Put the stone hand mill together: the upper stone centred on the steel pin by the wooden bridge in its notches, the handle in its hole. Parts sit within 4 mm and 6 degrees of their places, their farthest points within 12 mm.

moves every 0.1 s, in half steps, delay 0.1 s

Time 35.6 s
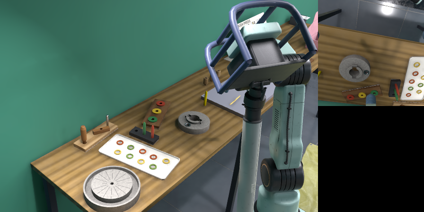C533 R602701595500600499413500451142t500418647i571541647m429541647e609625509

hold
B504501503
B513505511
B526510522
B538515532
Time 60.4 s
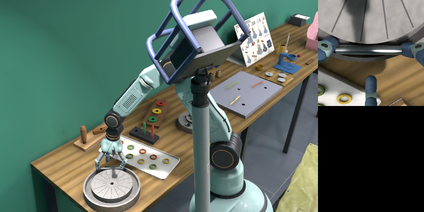C533 R457768551487599497405488528076t500443647i540529647m472516645e520640540

Rt500507500i497488499m493504502
Rt500506500i497489500m493504502
R500498500t500505500i497492500m494503501
R500496496t500505500m495503501
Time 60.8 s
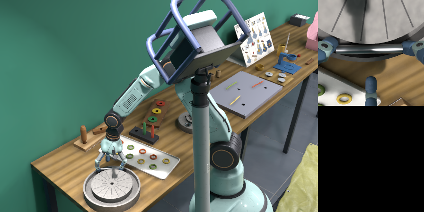C533 R457768551487599497405488528081t500443647i543528647m468519646e520640540

R500496496t500506500i493491499m499500500
Rt500510500i488488498m505497499
R500498498t500515499i484485497m510494497
Ri484485497
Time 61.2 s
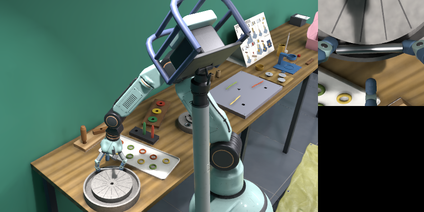C533 R457768550487599497405488528083t500443647i543527647m466520646e521640540

Rt500512500i488486498m503498499
R500492502502500500500t500507500i494489499m496503501
R500480504506498497500t500505500i496491499m493504502
R508470495510498495500t500506499i493495499m495503501
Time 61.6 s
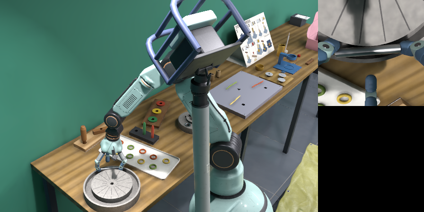C533 R457767550487599497405488528072t500447647i541524647m472516645e521639540

R518472476511500493500t500499500i506507500m487507501
R527480463511502493500i507507501
R520490474
R507498491
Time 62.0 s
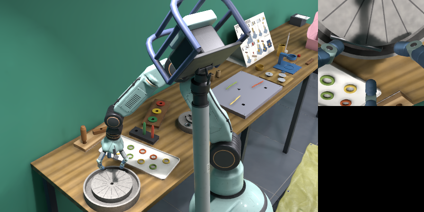C533 R460761546491599505404490527078t500451646i540523646m461523646e525636535

hold
Rt500498500i502501500m498501500
R502500504498506498500t500486500i512507500m488507500
R507500507498514498500t500485500i514508500m486508500
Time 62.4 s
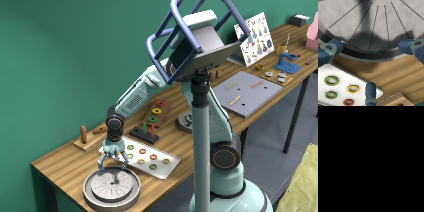C533 R461761545491599506404490528084t500450647i543525647m457525646e526635535

R509500511496520496500
R511500513496520496500m495503500
R509502513496520496500
R511504511495520494500
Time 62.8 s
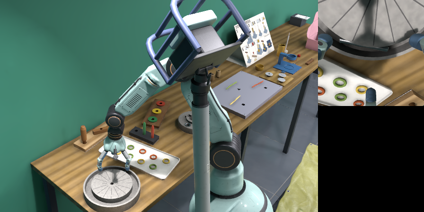C533 R463761547494600504408493540114t500435647i556532647m444532646e526635536

R511506511495520494500
R509506511496520496500
R507512511498518496500
R505522508498514496500
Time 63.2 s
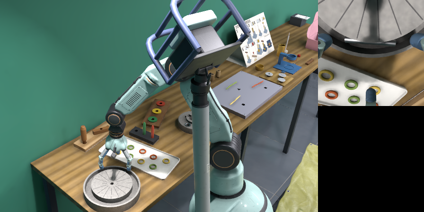C533 R465762549498600501415498553115t500435647i557533647m443533647e525636538

R502532504498508498500
R502536502
R504528502500506500500
R510514501500512500500
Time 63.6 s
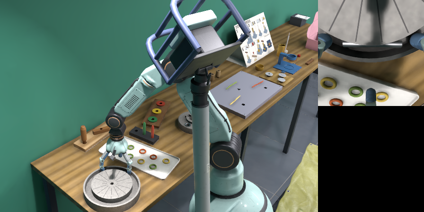C533 R466768550500600500419500559115t500435647i557533647m443533647e521639539

R512504499500512500500
R512502497500510500500
R508500497
hold
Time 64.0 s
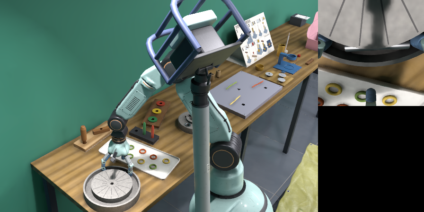C533 R468770550500600500424500565115t500435647i557533647m443533647e521639540

R494500503500492500500
R485502508500484500500
R487502507500486500500
hold
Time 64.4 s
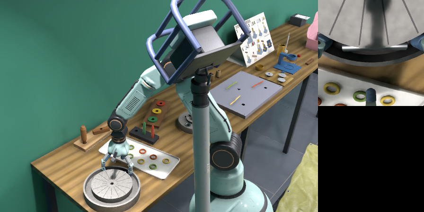C533 R467771551500600500421500562115t500435647i557533647m443533647e521640540

R498500500
hold
Rt500504500i498499500m502499500
Rt500513500i490495500m510494500
